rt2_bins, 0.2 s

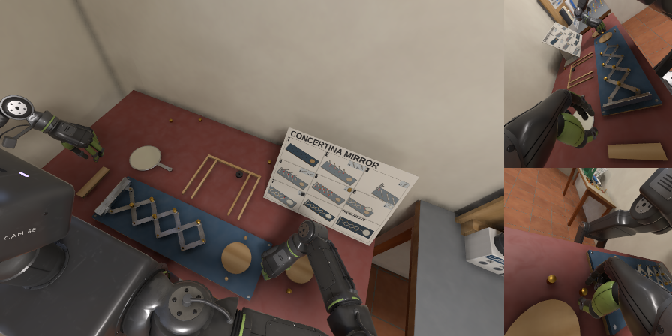R 246 -353 15, -2 1 -100, -81 59 3, 15, tips 15 26 124, 15 68 125, 6 44 75, -10 40 66, -21 39 59. L 293 359 160, 1 0 -100, -35 94 -1, 22, tips 15 -29 124, 24 -65 125, 6 -66 125, -10 -40 66, -22 -39 60. Base. Camera 77 -300 838, 52 18 -84, 41 -91 6

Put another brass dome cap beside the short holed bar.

0 128 128 129 128 128 128 236 128 130 128 128 126 128 128 128 128 128 128 128 128 128 128 128 128 128 128 128 128 198 128 128 128 128 128 128 128 128 128 128 128 128 128 128 128 128 128 128
